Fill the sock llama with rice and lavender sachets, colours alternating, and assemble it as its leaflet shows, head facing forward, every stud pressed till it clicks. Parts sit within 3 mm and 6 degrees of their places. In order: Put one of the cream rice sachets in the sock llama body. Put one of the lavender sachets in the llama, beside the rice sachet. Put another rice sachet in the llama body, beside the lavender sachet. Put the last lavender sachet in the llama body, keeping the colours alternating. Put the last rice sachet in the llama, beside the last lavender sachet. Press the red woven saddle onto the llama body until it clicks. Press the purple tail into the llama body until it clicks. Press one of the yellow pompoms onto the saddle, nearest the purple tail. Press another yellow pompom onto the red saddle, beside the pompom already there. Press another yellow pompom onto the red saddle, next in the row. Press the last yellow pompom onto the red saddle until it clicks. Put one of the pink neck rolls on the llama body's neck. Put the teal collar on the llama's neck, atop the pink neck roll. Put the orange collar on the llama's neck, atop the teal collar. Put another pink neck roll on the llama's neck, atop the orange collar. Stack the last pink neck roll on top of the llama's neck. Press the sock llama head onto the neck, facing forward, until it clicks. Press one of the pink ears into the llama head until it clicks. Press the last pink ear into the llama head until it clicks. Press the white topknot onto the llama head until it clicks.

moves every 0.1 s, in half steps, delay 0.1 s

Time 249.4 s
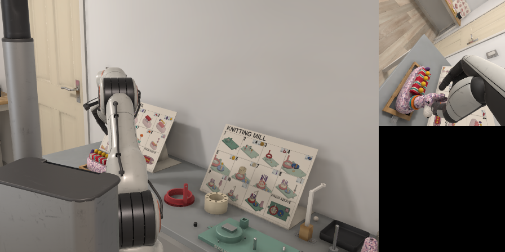C517 R423631646525594523438498578021t521537677i522596678m509562604r486558590l470555584e457564509

R526414487495520509500m500500501l500500501
R553430476493520511500r500499502
R579464461494518512500
R594494451496516511500r500499501
R597500449496514511500l501500500
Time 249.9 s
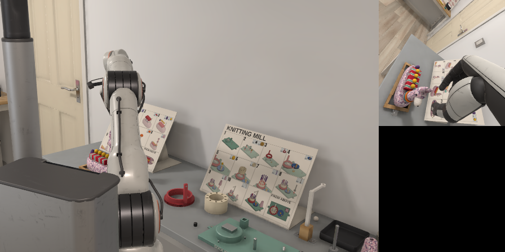C517 R436616640519597515452496588020t521537677i521596678m509562605r486558593l469555585e464553500

R596500450496512511500
R598502450495512509500
R600502449495512509500
R597502449495512509500
R597502449495512509500
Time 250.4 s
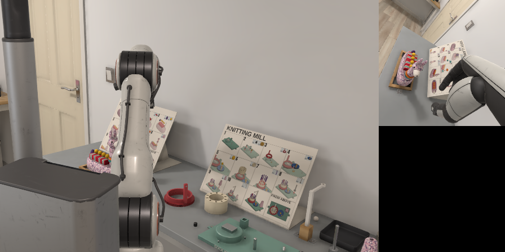C517 R462617626510599510463494593020t521537677i521596678m509562605r486557594l470555585e475542487

R598502450495512509500
R598502450495512509500
R597502452495512509500
R598502450495512509500
R598502450495512509500
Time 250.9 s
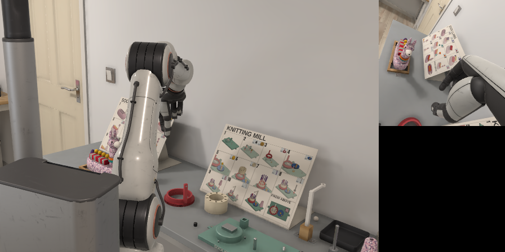C517 R488619613501600506475494597020t521537677i521596678m509562605r486557594l470555585e483537478

R598500453495512509500
R598498453495512509500
R600500452495512509500
R602500452495514509500
R601498456496514508500
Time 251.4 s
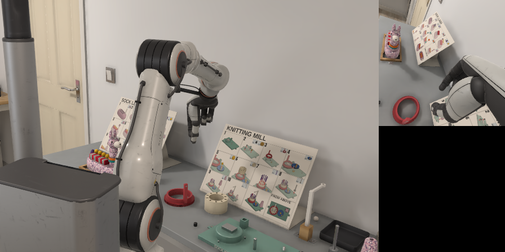C517 R515619600492600503487496599020t521537677i521596678m509562605r486557594l470555585e490536473

R599496458498514507500
R599496455499514506500
R599496455499516506500
R571496467501512504500
R533498484
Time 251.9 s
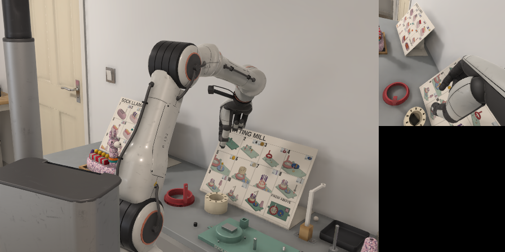C517 R541618588485599505501496600020t521537677i521596678m509562605r486557594l470555585e498536470

hold
hold
R497498500499500498500
hold
R508498494500502500500
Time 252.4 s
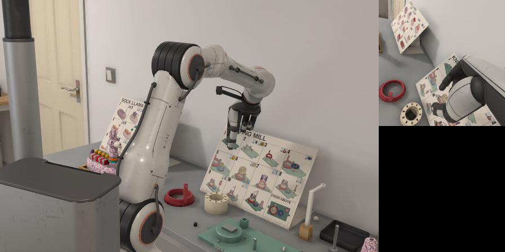C517 R543619588485599505502496600020t521537677i521596678m509562605r486557594l470555585e498537470

R547496478500508503500
R586494463501514504500
R602492458502516506500
R600492459502516506500
R602492458502516506500
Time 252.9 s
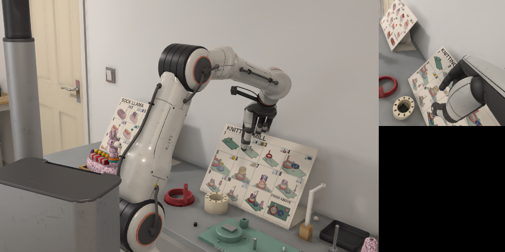C517 R561617581482598507513495599020t521537677i521596678m509562605r486557594l470555585e505539469

R599492460502516506500
R600492459502516506500
R600492459501516504500
R600490462501518504500
R600492462501518504500
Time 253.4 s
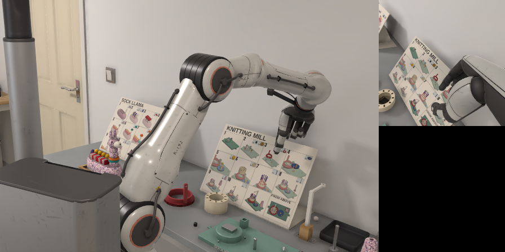C517 R589615570477597512528495596020t521537677i521596678m509562605r486557594l470555585e518545469

R599496460502518506500
R599504460502520506500
R596516460502524506500
R593528463503528508500
R584546464507532509500
